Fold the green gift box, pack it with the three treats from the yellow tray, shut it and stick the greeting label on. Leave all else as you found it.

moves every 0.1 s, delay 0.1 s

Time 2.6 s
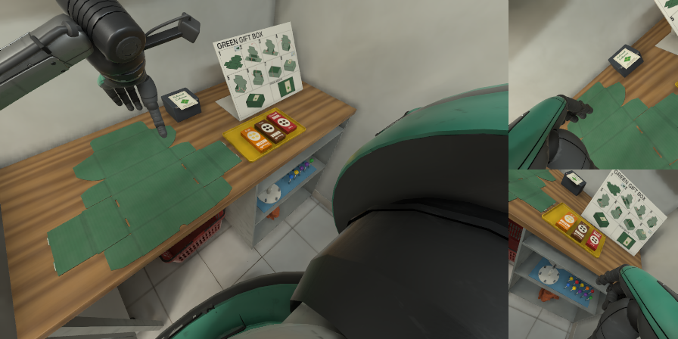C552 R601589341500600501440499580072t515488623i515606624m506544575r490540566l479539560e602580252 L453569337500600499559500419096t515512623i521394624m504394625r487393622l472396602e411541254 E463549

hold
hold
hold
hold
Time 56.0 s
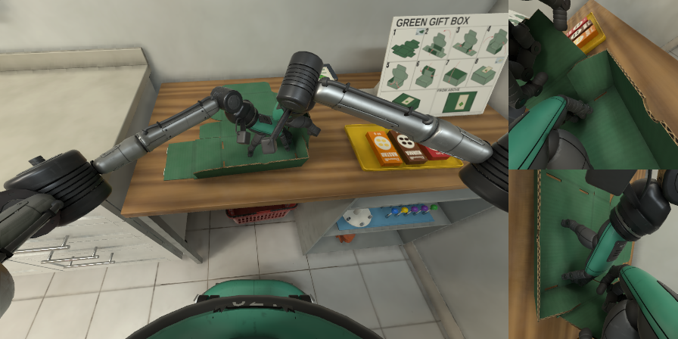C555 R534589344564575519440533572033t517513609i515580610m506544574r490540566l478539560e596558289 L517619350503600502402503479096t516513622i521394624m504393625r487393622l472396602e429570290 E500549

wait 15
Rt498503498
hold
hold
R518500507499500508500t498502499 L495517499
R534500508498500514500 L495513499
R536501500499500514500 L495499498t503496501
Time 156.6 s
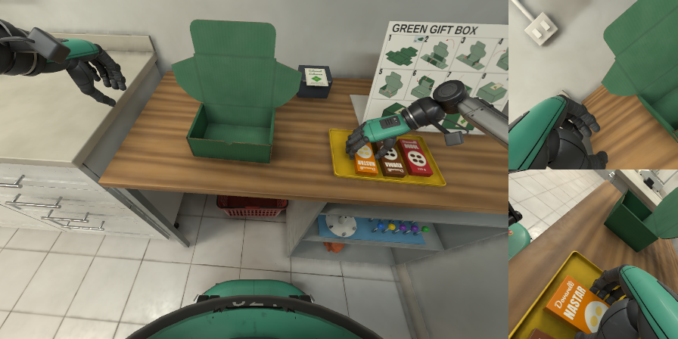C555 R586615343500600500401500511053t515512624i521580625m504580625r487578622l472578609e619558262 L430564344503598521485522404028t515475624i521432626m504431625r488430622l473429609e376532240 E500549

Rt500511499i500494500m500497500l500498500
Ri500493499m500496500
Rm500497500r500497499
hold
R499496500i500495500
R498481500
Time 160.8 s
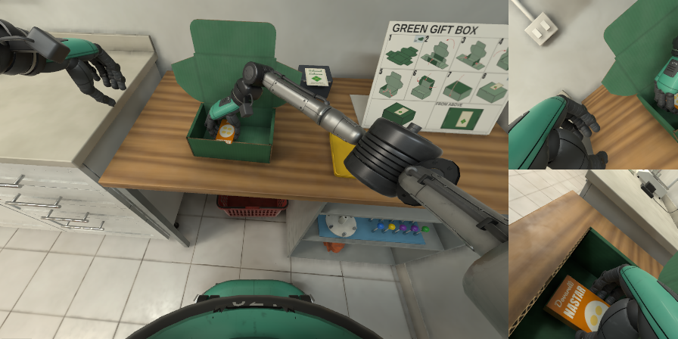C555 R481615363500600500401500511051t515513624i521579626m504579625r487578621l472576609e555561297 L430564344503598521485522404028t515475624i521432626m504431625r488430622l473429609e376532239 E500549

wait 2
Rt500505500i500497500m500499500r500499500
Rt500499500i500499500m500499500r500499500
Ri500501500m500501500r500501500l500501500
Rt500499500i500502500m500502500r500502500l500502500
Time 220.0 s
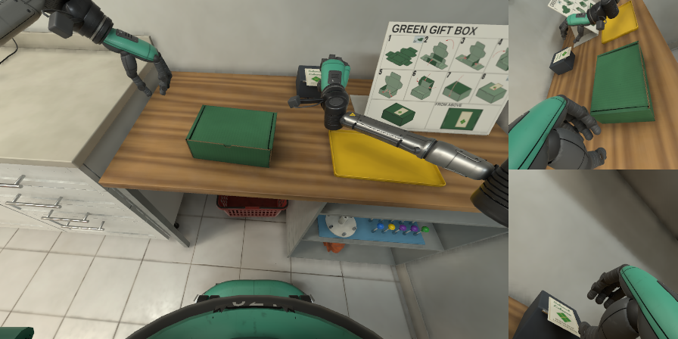C555 R559589402514557581510418556034t515524624i521572625m504574625r488572622l472575609e599564282 L440578366497600493406495467019t515470625i521436626m504436626r487436621l472434609e399539283 E500549

R500523513510500498500t500503500i500495500m500496500r500496500l500496500
R501512513507500499500t500502500m500496500
R501507512503500499500i500497500m500496500
R501503512502500499500m500501500
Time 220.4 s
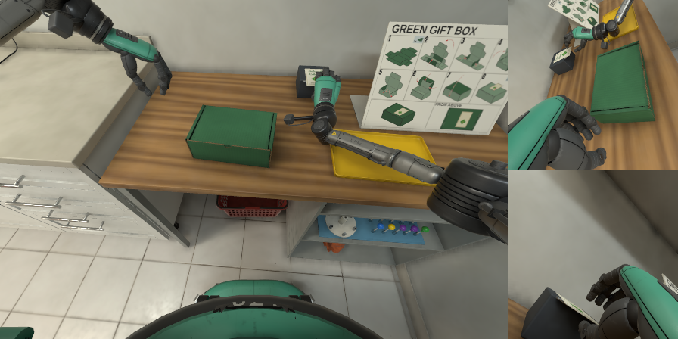C555 R559600408515545588508410544028t515526624i521568625m504570625r488568622l472570609e588569286 L440578366497600493406495467019t515470625i521436626m504436626r487436621l472434609e399539283 E500549

R501502511502500500500t500506499i500497499m501500500
R500501507t499500500i500499500m500501500
R500500502t500503499i500498500m500498500
Rt501506499i500497500m500497500
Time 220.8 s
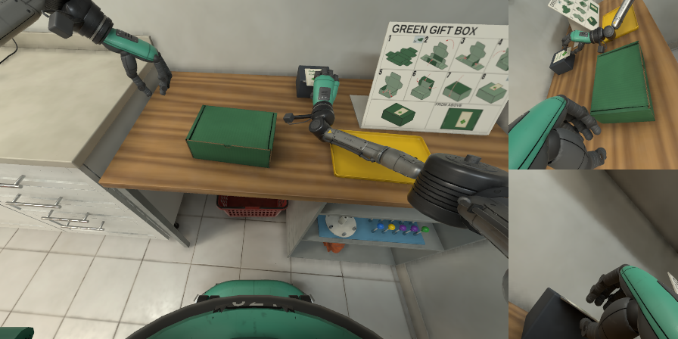C555 R560601413515542589507409542023t515529624i521565625m504570625r488568622l472570609e582570288 L440578366497600493406495467019t515470625i521436626m504436626r487436621l472434609e399539283 E500549

Rt500501500i500498500m500496500r500497500l500497500
Rt500501501i500496500m500496500r500494500l500495500
Rt499500501m500496500r500494500l500494500
Rt500502500i500496500m500496500r500494500l500494500
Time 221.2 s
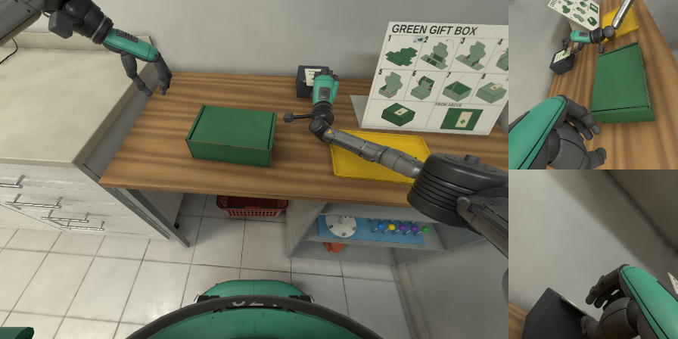C555 R560601413515542589508409542018t515531624i521563625m504566625r488565622l472567609e582570288 L440578366497600493406495467019t515470625i521436626m504436626r487436621l472434609e399539283 E500549

Rt500504500i500496500m500496500r500494500l500494500
Rt500504500i500496500m500496500r500494500l500494500
Ri500496500m500496500r500494499l501494500
Rt500504500i500496500m500496500r500494499l501494500
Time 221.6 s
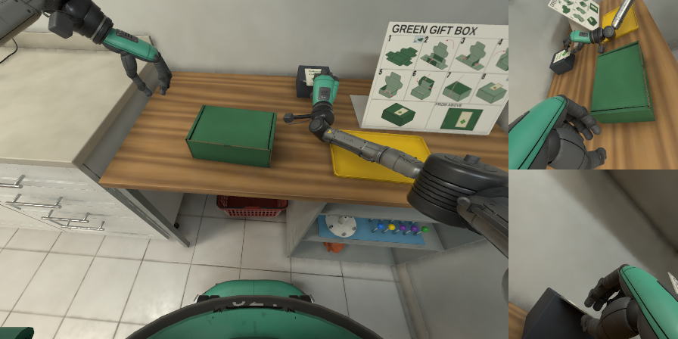C555 R560601413515542589507409542010t515534624i521558625m504561625r487557622l472560609e582570288 L440578366497600493406495467019t515470625i521436626m504436626r487436621l472434609e399539283 E500549

Rt500504500i500496500m500496500l500495500
Rt500504500i500495500m500496500
Rt500504500m500496500
Rt500499500i500499500m500496500
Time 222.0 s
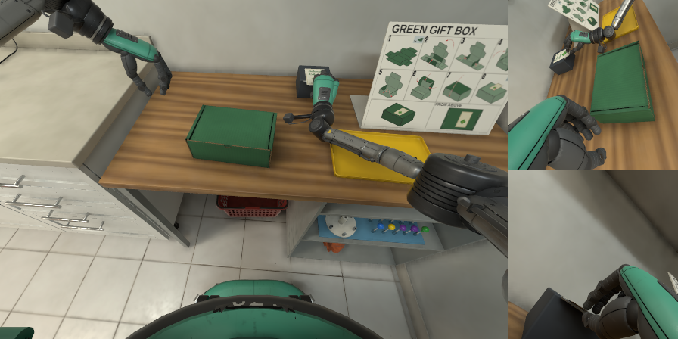C555 R560601413515542589507409542001t515538624i521553626m504556625r487552621l472553610e582570288 L440578366497600493406495467019t515470625i521436626m504436626r487436621l472434609e399539283 E500549

Rt500502499i500498499m500501500r500498500l500499500
Rt500506498i500496499m500501500r500496500l500497500
Rt500511497i500494498m500500499
Rr500499500
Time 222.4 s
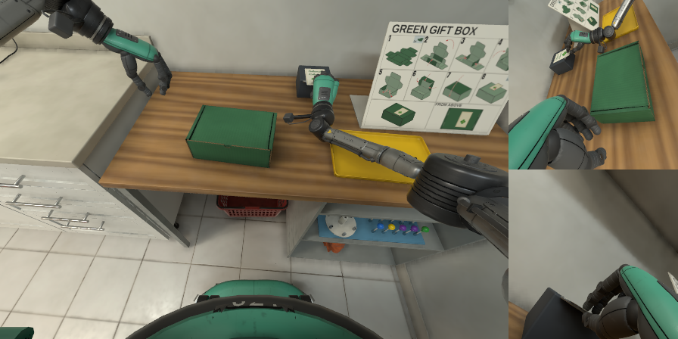C555 R560601413515542589507409542001t515538625i521552626m504554625r487550622l472552610e582570288 L440578366497600493406495467019t515470625i521436626m504436626r487436621l472434609e399539283 E500549

Ri499495498r501498499
Rm500499500r501497499
hold
Rt501509497
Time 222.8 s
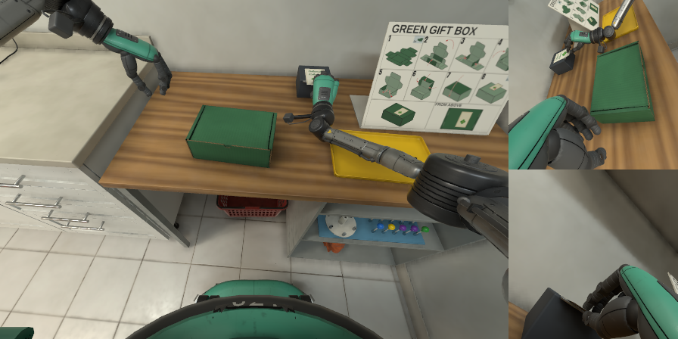C555 R560601413515542589507409542000t515539624i521552626m504553624r487550622l472550610e582570288 L440578366497600493406495467019t515470625i521436626m504436626r487436621l472434609e399539283 E500549

hold
hold
hold
R500494498
R500487495
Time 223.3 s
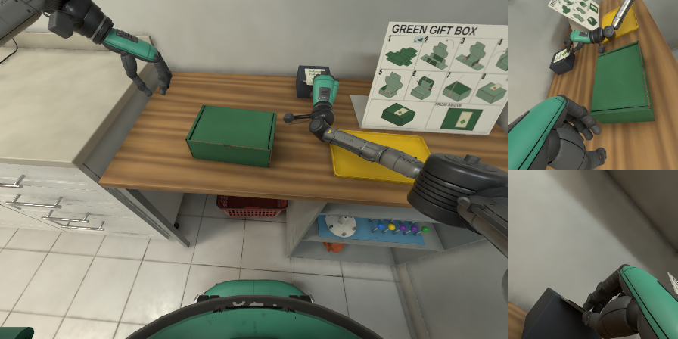C555 R560601413515542589507409542000t515539625i521552626m504553624r487550622l472550610e582570288 L440578366497600493406495467019t515470625i521436626m504436626r487436621l472434609e399539283 E500549

R499482492r500497498
R499478491i500494498
R499473490501500500500
R499470487502500500500t500506498m500498499r500501500
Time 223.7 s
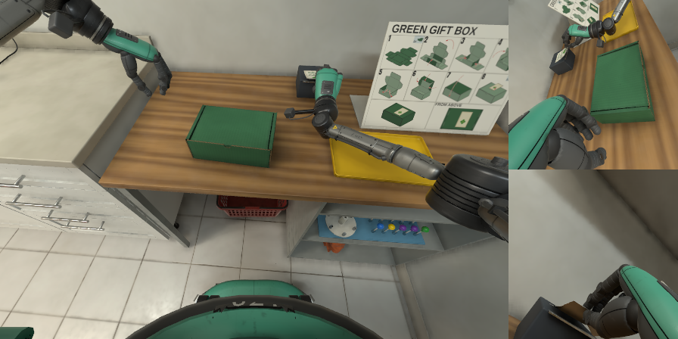C555 R559593409515542589507409542000t515541624i521552626m504554625r487547620l472550610e589568286 L440578366497600493406495467019t515470625i521436626m504436626r487436621l472434609e399539284 E500549

R498469477503500499500e527491489
R496471465504500499500e530492485
R493474459505500499500e527495482 L502499499
R487478458504500500500e519498484 L504499499
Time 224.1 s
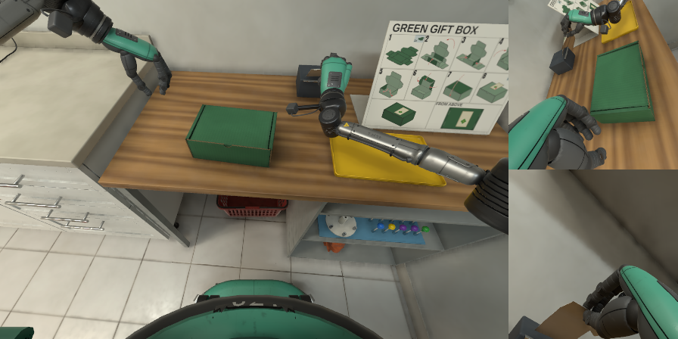C555 R558579398516538591506407537000t515541624i521551626m504554625r487548621l472550610e600565281 L440577366497600493406495467019t515470625i521436626m504436626r487436621l472434609e399538283 E500549

R477485463503501500500e508502491 L508501499
R467493468e497506499 L512503499
R459498472501501500500e488510505 L515504500
R456499474501501500500 L517503500
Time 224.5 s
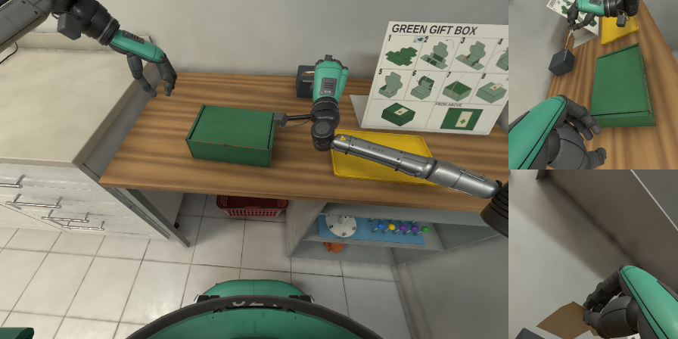C555 R547574383517535592507406534000t515541624i521551626m504554625r487548621l472550610e604565277 L444578366497600493406495467019t515470625i521436626m504436626r487436621l472434609e400539284 E500549

R455501475 L518503499
R455501474500501500500 L517503499
R455500474500502500500e472513509 L517503499
R455500474e470511510 L517503499
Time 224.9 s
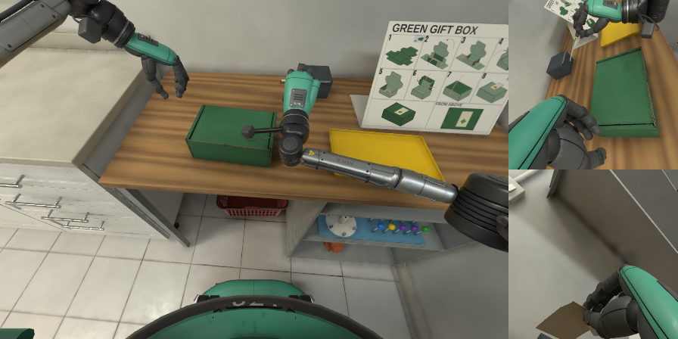C555 R528574372519535592507406534000t515541624i521551626m504554625r487548621l472550610e595571280 L452580365497600493406495467019t515470625i521436626m504436626r487436621l472434609e401540285 E500549

R455500475500501500500e468511508 L517503499
R456501475500501500500e465513506 L517503499
R456500475501502500500e463512505 L517502499
R456500474e462511504 L517503498
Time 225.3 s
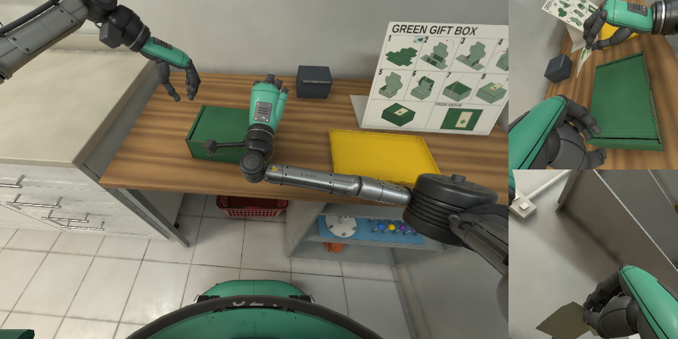C555 R510575361521534592508406533000t515541624i521551626m504554625r487548621l472550610e582576284 L459581365497600493406495467019t515470625i521436626m504436626r487436621l472434609e403540286 E500549

R456500474500501499500e461509503 L517503499
R459500476e462507501 L516503499
R474500485500501500500 L510501499
R491499495 L504500499
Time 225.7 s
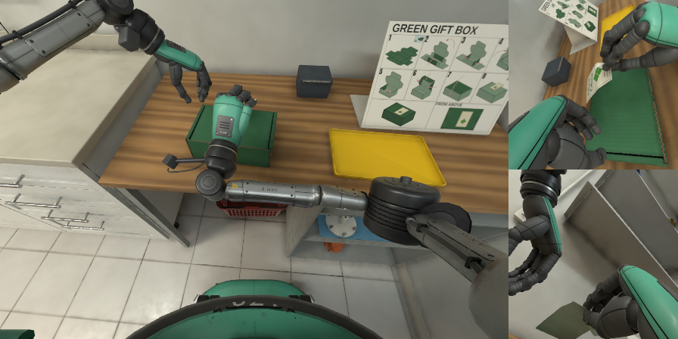C555 R492575351522534591508406533000t515541624i521551626m504554625r487548621l472550609e565580285 L466582364497600493406495467019t515470625i521436626m504436626r487436621l472434609e405541288 E500549

hold
R501500500
hold
hold
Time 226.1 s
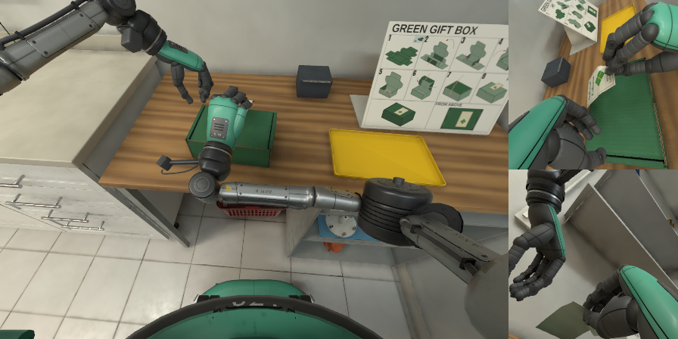C555 R491575350523534591508406533000t515541624i521551626m504554625r487548621l472550609e563581285 L466582364497600493406495467019t515470625i521436626m504436626r487436621l472434609e405541288 E500549

hold
L500500500
Rt501506498i499495498m500497498
L500500500
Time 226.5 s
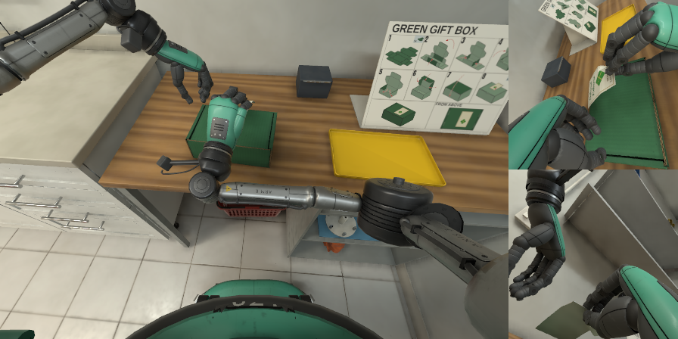C555 R491575351523534591508406533000t515541624i521551626m504554625r487548621l472550609e563581285 L466583364497600493406495467019t515470625i521436626m504436626r487436621l472434609e406541288 E500549

hold
hold
R500512497
R499523495500501500500
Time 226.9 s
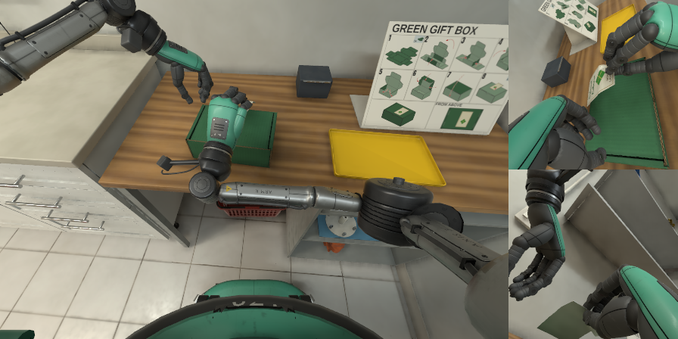C555 R491575350523534591508406533000t515540624i521551626m504553624r487548621l472550609e563581285 L466583364497600493406495467019t515470625i521436626m504436626r487436621l472434609e406541288 E500549

R499525493498501501500
R499521493496501501500 L501500500
R499517493494500501500 L507501501
R499515493493500502500e499503496 L516503502
